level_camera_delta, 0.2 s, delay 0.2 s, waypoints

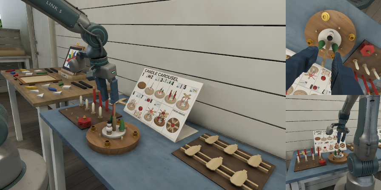R -132 241 666, 13 97 23, -85 -1 52, 34. Base. Camera 442, 2 31 95, 100 -7 0

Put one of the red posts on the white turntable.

R500480590491499505501 B500501500
